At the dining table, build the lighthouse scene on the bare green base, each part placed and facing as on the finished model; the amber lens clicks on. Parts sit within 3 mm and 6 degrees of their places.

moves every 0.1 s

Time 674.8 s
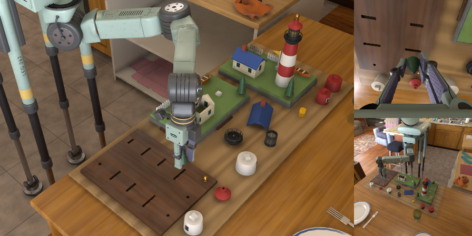C542 R503724459500600499555501584029e500672549

R487481562
R488481560
R488481561
R488482562
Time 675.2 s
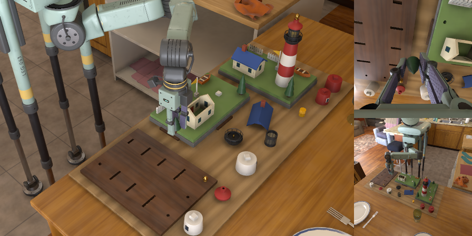C542 R498717483500600499555501583029e499668574

R487490561
R487501560
R490521549
R493538533
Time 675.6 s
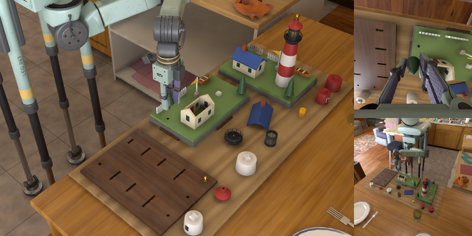C542 R493717506500600499555501584029e493670596

R496542517
R499531506501501500500
R500516501
hold
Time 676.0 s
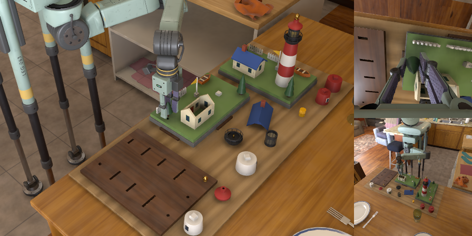C542 R492730511500600500556500583029e492676600

hold
hold
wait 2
R500502500501500499500
R500503500501500498500
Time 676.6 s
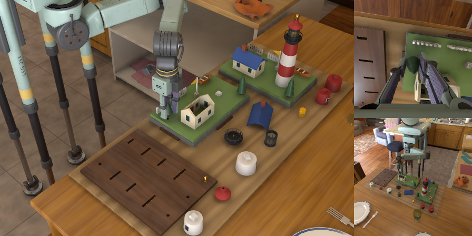C542 R492730511500600501556499583029e493676600

R500504500501500498500
R499505500
R499506500
R500506500
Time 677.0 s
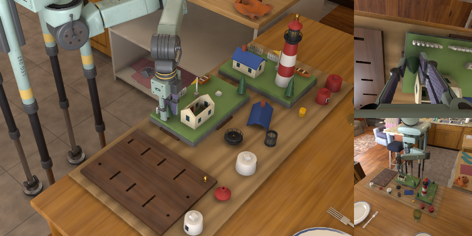C542 R492732511502600502556497583029e493676600

R500506500
R500505500
hold
hold
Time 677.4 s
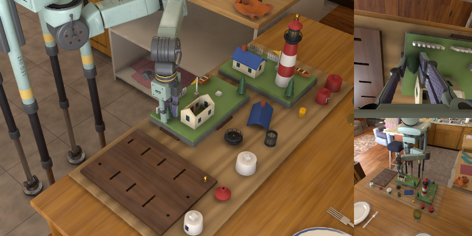C542 R492734510502600502556498583029e493677600

hold
R500500500500500500512
hold
hold
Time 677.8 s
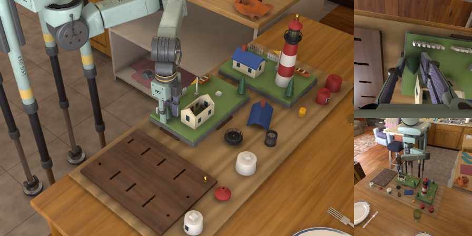C542 R492734510502600502556497583039e493677600

hold
hold
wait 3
R500488500
R501475500500500500508
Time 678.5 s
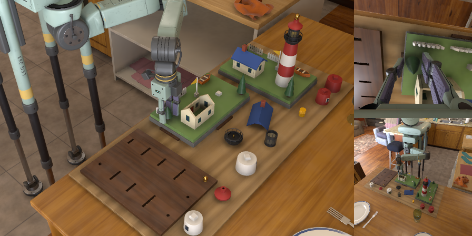C542 R492733510502600502556498583041e493677600

R508465501500499500500
R516463502500497500523
R530460504500495500500
R541460505500495501525e493471499
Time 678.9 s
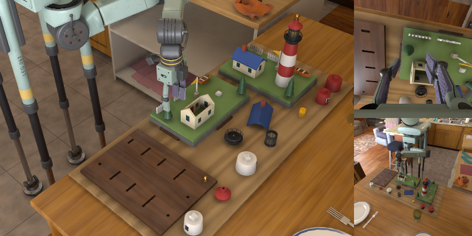C542 R497720511502600502553498584058e492670600

R552470506500494501500e494474498
R558484507499494500520e499487494
R562499507499494500500
R564509508500494500520
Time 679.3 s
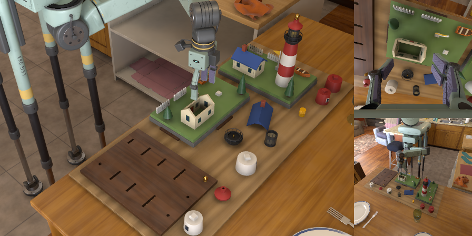C542 R522709514500600501545499589089e491664597

R562515508500494499500
R562517508500494499515
R562519507500495499500
R560523507500495499514
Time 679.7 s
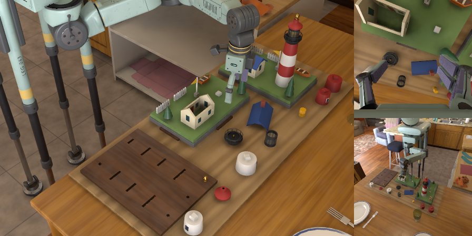C542 R547715517499600500538500593112e495668589

R554529506500495499500
R548534506500494499500
R535534504
R519527502500497498500
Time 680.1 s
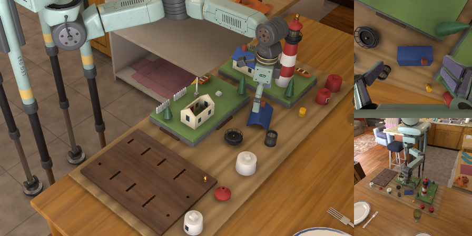C542 R566727520498600500531500595119e499675579

R508516500
hold
hold
hold
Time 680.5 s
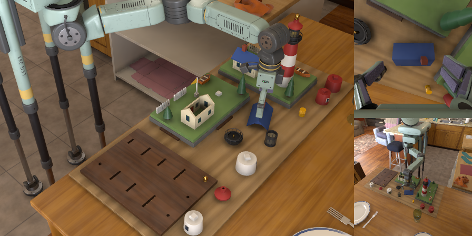C542 R568731520500600500530500595119e500677579

R500507501
R500514501
R500521501
R500523500
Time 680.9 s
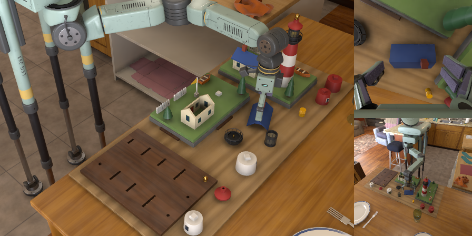C542 R568736520500600500530500595119e500679579

R500521500
R499517500
R500509500
hold
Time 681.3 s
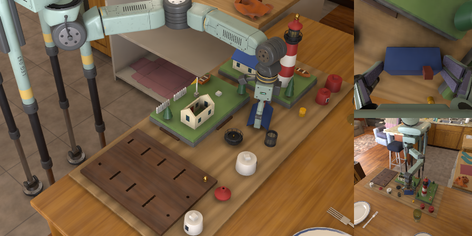C542 R568743520500600500530500595119e500683580

hold
R500500500500500500483
hold
hold
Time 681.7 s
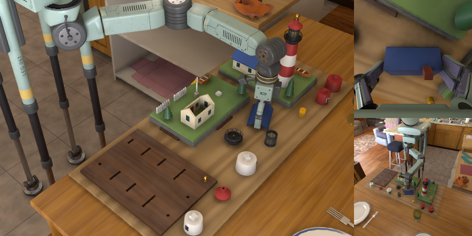C542 R568743520500600500530500595112e500683580

hold
hold
hold
hold
R500500500500500500495
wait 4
R500496500
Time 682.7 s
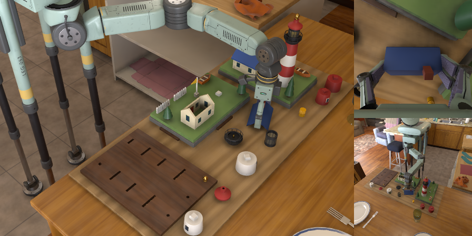C542 R568743520500600500530500595107e500683580

R500491500500499500500
R499482500500490500500
R497476500500480500500
R493472499500472500500
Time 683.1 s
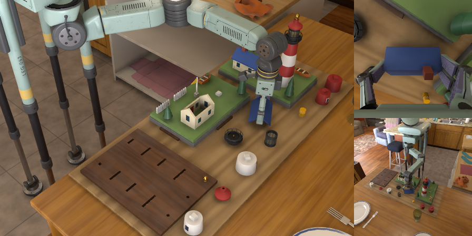C542 R568737520501600500517500599107e500680580

R489470498500468500500
R486472498500466500500
R482476498500466501500
R479480497500466501500
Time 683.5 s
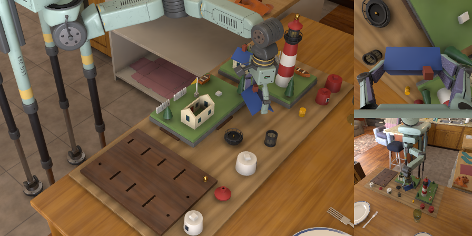C542 R562726520501600500471500596107e498673583

R476482496500465501500
R474484496500466500500
R471486495500465500500
R469489495500465500500
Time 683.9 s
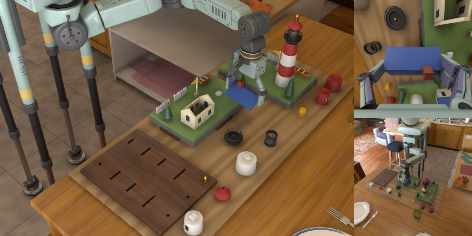C542 R552719518501600501430500571107e496668588

R467490495499465501500
R467491495499466501500
R467491495500466501500
R468492494500465501500
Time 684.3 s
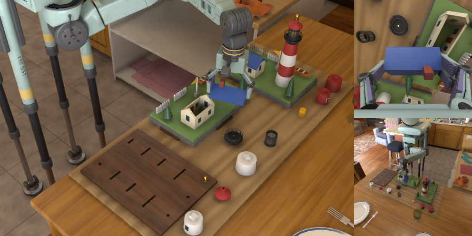C542 R538715516501600500404500530107e492662593

R468493494500465501500
R469495495499466501500
R470497495500465500500
R473500496500465500500e496496506
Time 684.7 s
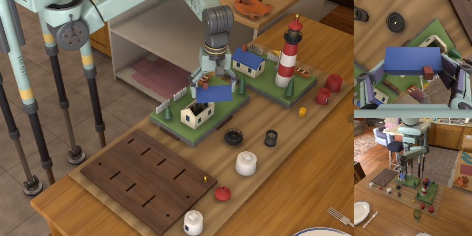C542 R526713514500600500402500481107e489656596

R475504496500465501500e500505505
R479510497499466501500e500506505
R485515498500468500500
R491518498500474500500
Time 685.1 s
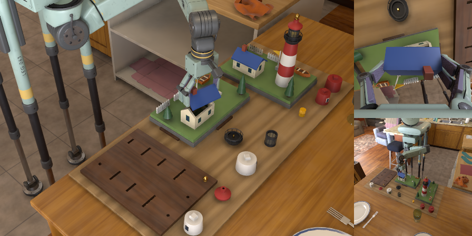C542 R517717512500600500421500438107e488657598

R496518499500480500500
R499511500500490501500
hold
R500500500500499500500
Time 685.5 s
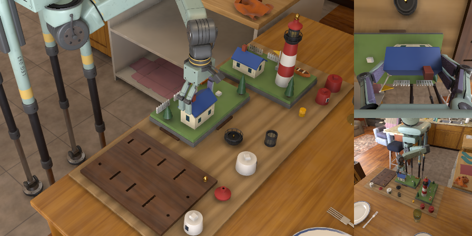C542 R516721512500600500434500425107e489657598

hold
hold
hold
R501502500
R501505500500500501500
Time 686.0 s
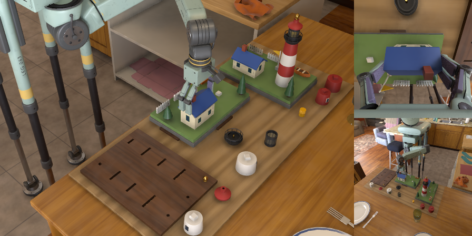C542 R516722512500600500434500425107e489657598

R500506499
R500505499
R500504500
R500504501
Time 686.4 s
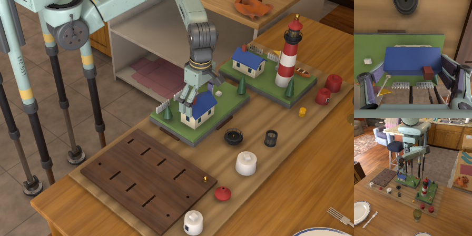C542 R516724512499600500434500425107e489659598

R500504500
R500504500
R500503500
hold
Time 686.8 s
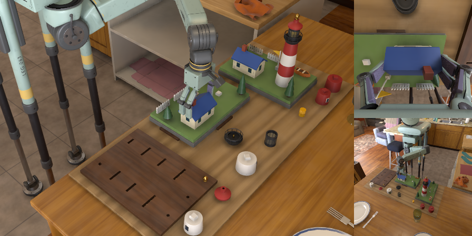C542 R516726512499600500434500425107e489659598

hold
R500500500500500500511
hold
hold
hold
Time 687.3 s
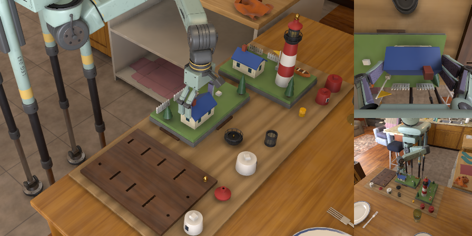C542 R516726512499600500434500425113e489659598

hold
hold
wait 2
R500492500
R500482500
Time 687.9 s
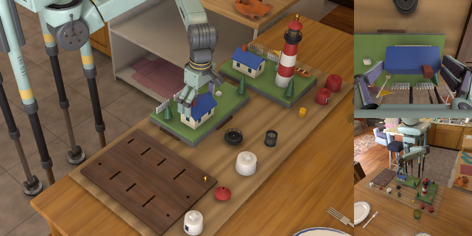C542 R516724512499600500434500425118e489659598

R500473500e498494499
R501471498500500500495e502503498
R509480488500501500500e508507487
R518491476500502500487
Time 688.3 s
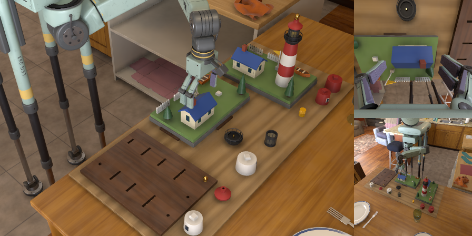C542 R517714510499600500434499425113e490659596

R526503465500503500500
R531509457500503500486
R534513453500504499500
R535516452500504499485
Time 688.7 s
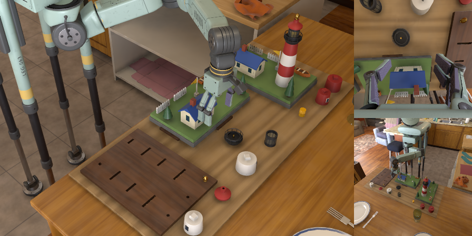C542 R531717492499600501430499429094e497662578

R535516453500504499500
R535516453499504499486
R534516454499504498500
R531517458499504498493
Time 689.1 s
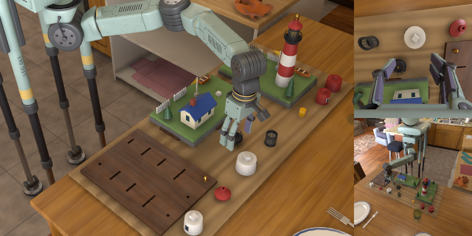C542 R545724473498600500426499432077e499668553

R523515469
R516513478
R509507490500501498500
hold
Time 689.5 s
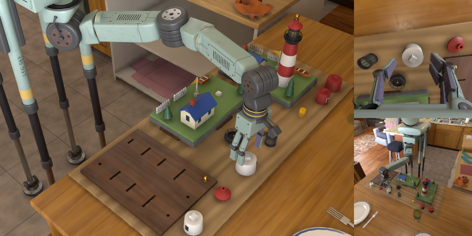C542 R550728466499600500425500434076e498673539

hold
hold
R501511500
R501521500
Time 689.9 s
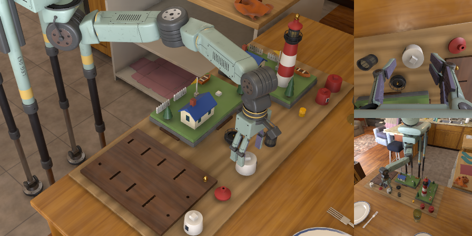C542 R550731466500600500425500434076e498673539

R500528500
R500525500
R500516500
hold
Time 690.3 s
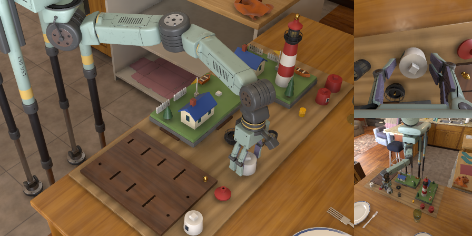C542 R551739466500600500425500434076e499678540

hold
R499499500500500500476
hold
R500500500
hold
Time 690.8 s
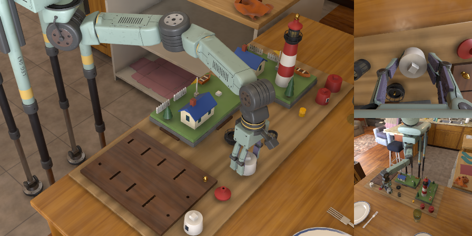C542 R550739466500600500425500434063e499678540

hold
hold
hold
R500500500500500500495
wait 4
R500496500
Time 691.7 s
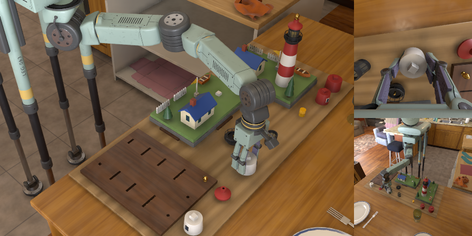C542 R550739466500600500425500434056e499678540

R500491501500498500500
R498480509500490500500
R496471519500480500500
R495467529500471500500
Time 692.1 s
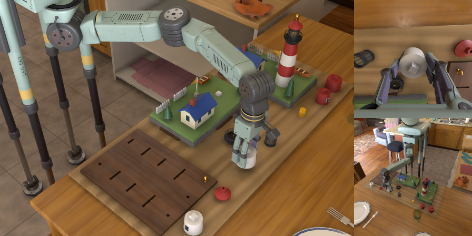C542 R550732469501600500434500425056e499673544

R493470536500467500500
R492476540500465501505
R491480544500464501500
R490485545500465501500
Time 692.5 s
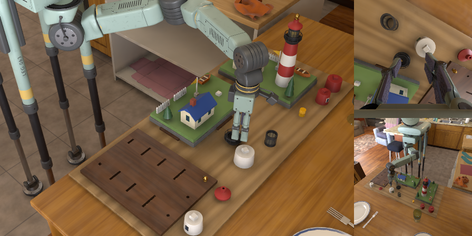C542 R547721485501600500477500403052e499665562

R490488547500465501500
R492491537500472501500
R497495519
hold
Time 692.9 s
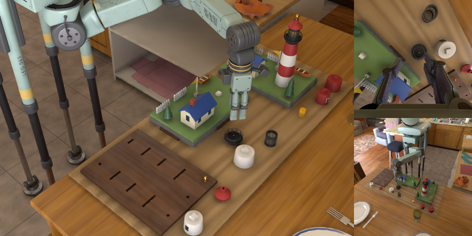C542 R543717499501600499514499401052e496660577

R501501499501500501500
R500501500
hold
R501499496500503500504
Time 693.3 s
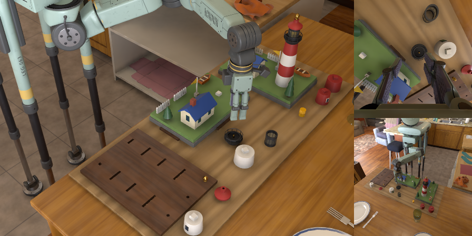C542 R544717499500600500514500401052e496660576

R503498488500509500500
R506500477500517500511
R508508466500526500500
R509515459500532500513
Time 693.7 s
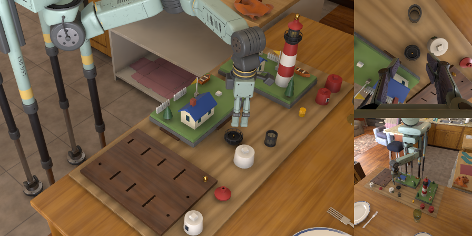C542 R546718491500600500492500400065e498663567

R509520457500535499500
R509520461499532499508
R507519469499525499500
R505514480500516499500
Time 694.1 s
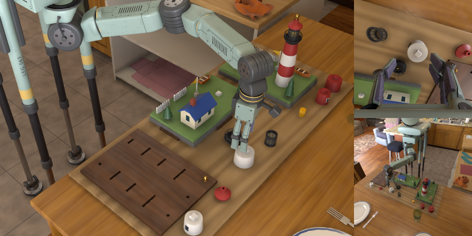C542 R549725476500600500454500411076e499670550

R502508490500508499500
R501502497
hold
hold
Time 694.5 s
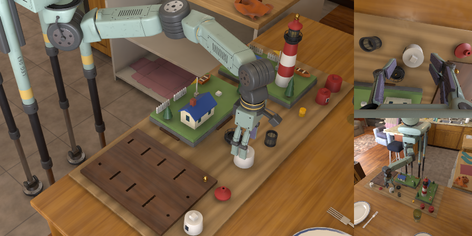C542 R550728473500600500445500417076e499671548

R501510500
R501521500
R500528500
R500525499
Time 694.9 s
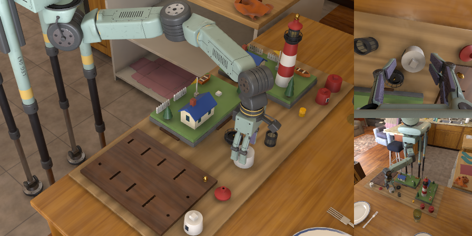C542 R550735472500600500445500417076e500674548

R500515500
R500506500
hold
R500499500500500500476
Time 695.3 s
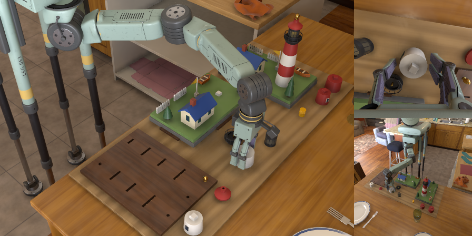C542 R550739473501600500445500417076e500676548

hold
hold
hold
hold
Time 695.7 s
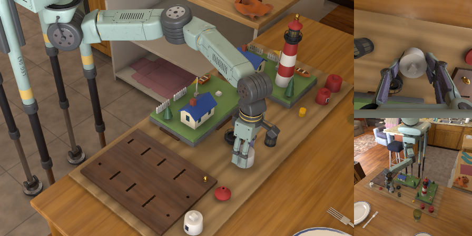C542 R550738472500600500445500417056e500676548

hold
hold
R500500500500500500495
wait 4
R500496500
R500490502500498500500
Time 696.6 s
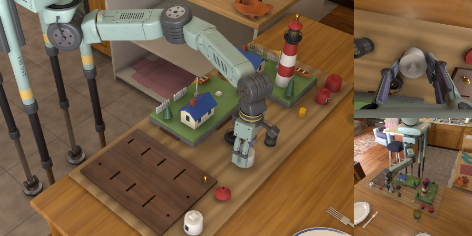C542 R550738472500600500445500416056e500676548

R498479509500490500500
R496471519500481500500
R494467530500472500500
R492470537500468501500
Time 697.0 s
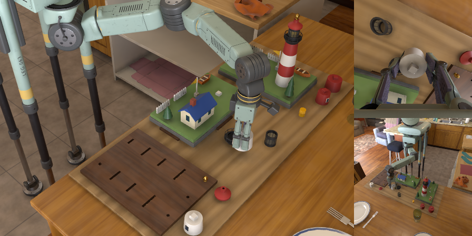C542 R548726481501600500472500404056e500669556

R491474542500466501500
R490478545500466501500
R490483548500465501500
R490486548500465501500
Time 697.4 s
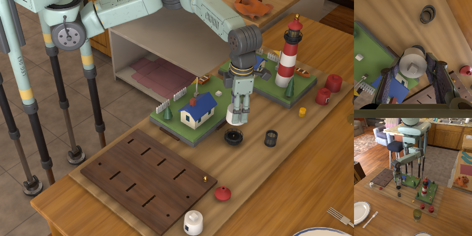C542 R544718500501600500520500402056e497661574

R489487550500464501500
R489488549500465501500e485492544
R489491549500465501500e485500543
R490495547500465501500e483500541
